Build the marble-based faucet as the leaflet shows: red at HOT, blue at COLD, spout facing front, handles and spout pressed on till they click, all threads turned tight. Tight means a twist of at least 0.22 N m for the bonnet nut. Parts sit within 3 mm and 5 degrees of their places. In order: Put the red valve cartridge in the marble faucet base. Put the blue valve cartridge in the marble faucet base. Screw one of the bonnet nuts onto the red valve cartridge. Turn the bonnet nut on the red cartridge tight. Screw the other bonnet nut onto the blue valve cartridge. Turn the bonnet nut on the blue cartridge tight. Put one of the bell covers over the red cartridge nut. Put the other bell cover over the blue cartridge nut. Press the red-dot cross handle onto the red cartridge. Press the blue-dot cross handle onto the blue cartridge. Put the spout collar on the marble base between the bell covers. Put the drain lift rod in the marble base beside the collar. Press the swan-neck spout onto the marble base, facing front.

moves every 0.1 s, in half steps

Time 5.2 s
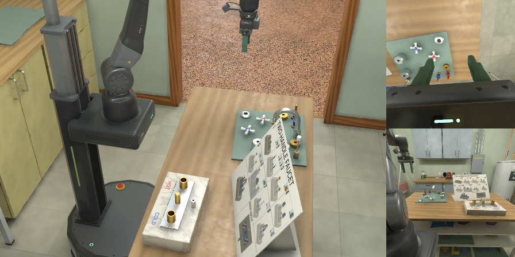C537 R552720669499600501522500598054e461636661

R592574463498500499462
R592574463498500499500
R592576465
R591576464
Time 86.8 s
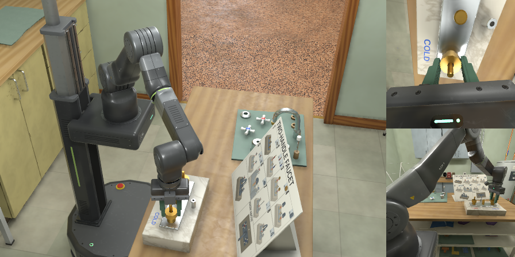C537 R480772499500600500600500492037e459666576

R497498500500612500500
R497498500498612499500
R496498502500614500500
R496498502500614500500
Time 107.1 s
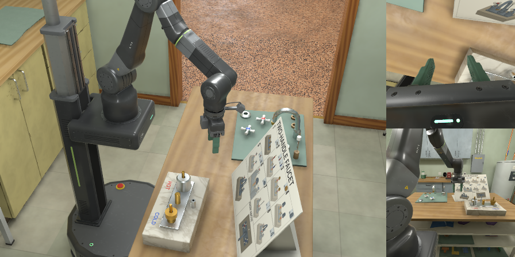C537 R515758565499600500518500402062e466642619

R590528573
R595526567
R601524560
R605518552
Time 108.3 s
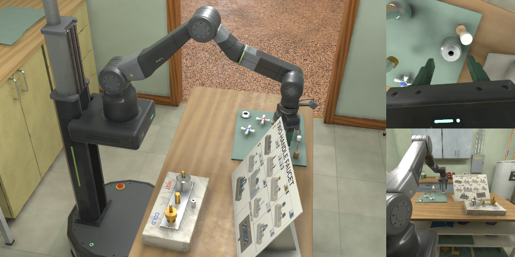C537 R581772591499600500518500402062e507673627

R506516502
hold
hold
hold
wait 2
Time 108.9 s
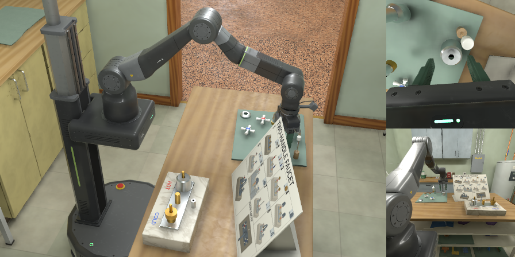C537 R582774591500600500518500402062e508674627

R498498499
R497498497
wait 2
R499498502
hold
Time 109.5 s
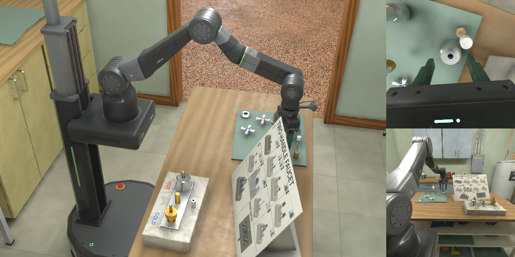C537 R582774591500600500518500402062e508674627

R499510502
R499526502498500499500
R499538502
R499542502
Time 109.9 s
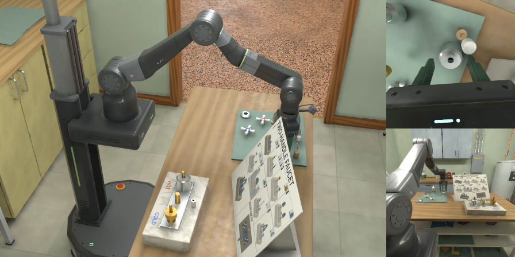C537 R582778591500600500518500402062e509676627

R497538500
R497528500
R497514500
hold
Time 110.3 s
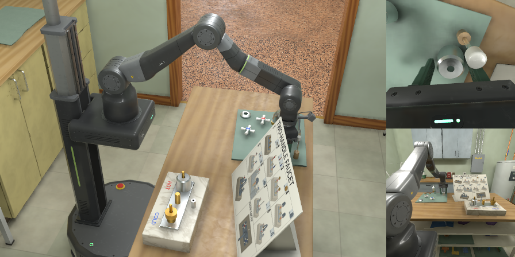C537 R582786591500600500518500402062e511679626

hold
R499498502500500500460
R499500502500500500460
R499500502500500500460
hold
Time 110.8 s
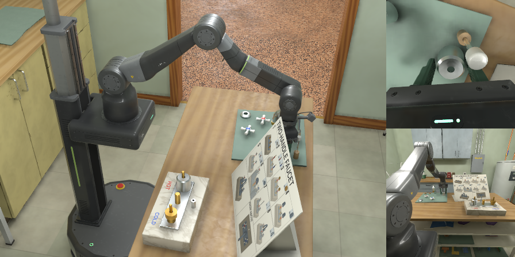C537 R582786591500600500518500402048e511679626

R497498500500500500460
R497498500500500500490
R499498502500500500490
R499498502500500500490
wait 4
R497482500
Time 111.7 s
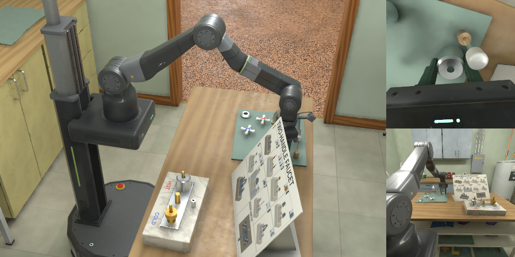C537 R582786591500600500518500402046e511679626

R493466499
R476448498
R454436495
R431418494
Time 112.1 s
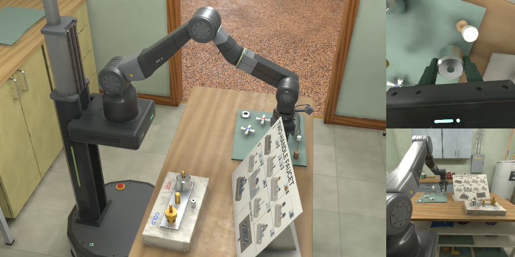C537 R577776590500600500518500402046e505671627

R414412490500500500500
R406414481
R402420470
R400434454
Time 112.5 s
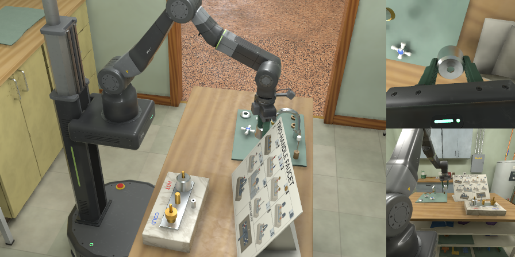C537 R560760587501600500518499402046e487653627

R400448439
R403462423
R408472414
R411482407
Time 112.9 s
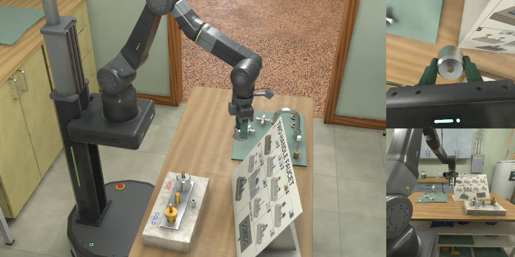C537 R539749572501600500518500402046e473645622

R414488404
R417494400
R421498399
R421500399
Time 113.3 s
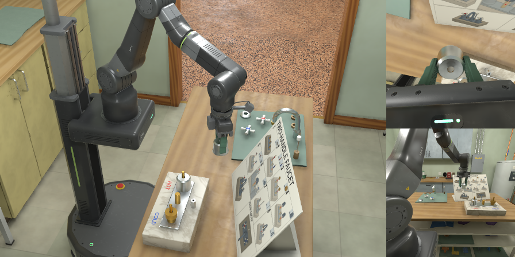C537 R518747548500600500518500402046e467645612

R421498399
R419498400
R419498400
R421498399
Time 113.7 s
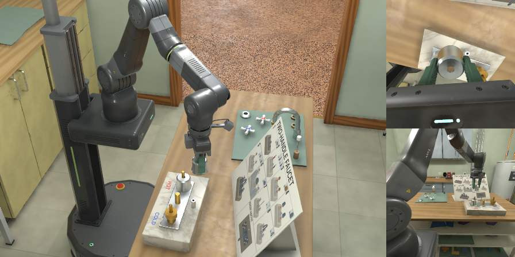C537 R500747525500600500518500402046e462649599

R421500402
R424504404
R430510412
R450524439
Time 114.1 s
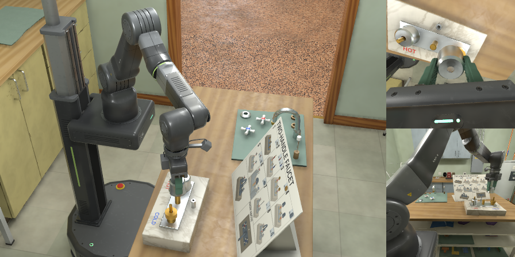C537 R484749503500600500518500402046e457656586

R472532468
R489522491
hold
R499498502
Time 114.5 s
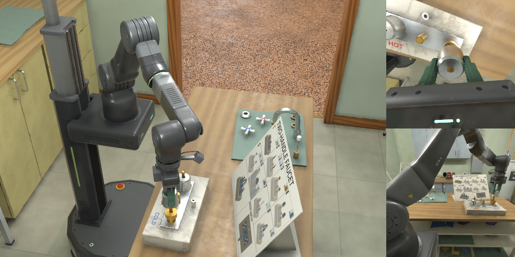C537 R480754499500600500518500402046e457660582

hold
R499502502
R500514503
R500528503
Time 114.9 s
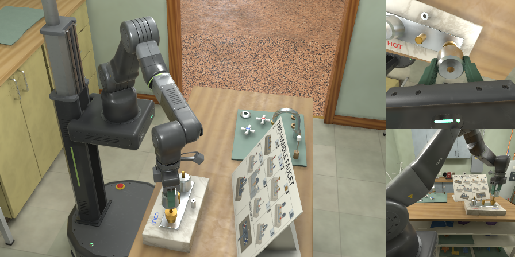C537 R480755498500600500518500402046e457660581

R500534503
R499536504
R497536503
R499538502
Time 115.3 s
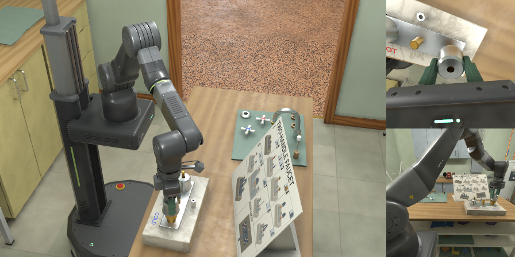C537 R480764499500600500518500402046e458663579

R499538502
R499536504
R497532503
R499524502
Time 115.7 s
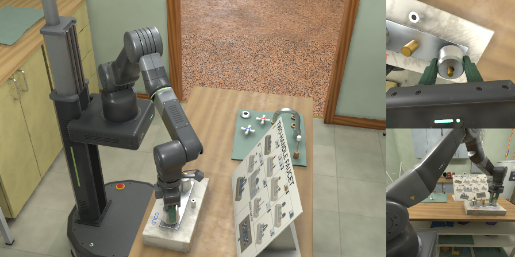C537 R480772499500600500518500402046e460666576

R499512502
hold
hold
R500500503501500498512
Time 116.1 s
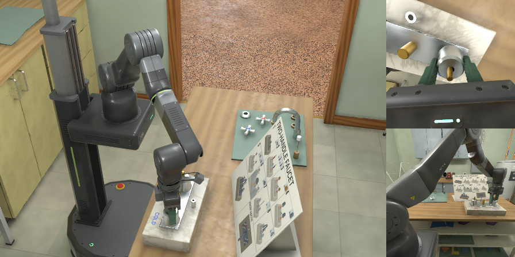C537 R480774499500600500518500402046e460667576

hold
R499500502500500500500
hold
hold
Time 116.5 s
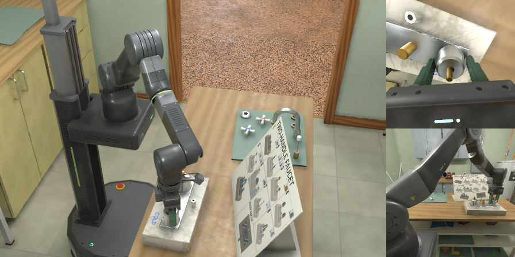C537 R480774498500600500518500402058e460667575

hold
R499490504
R499476504
R500454503
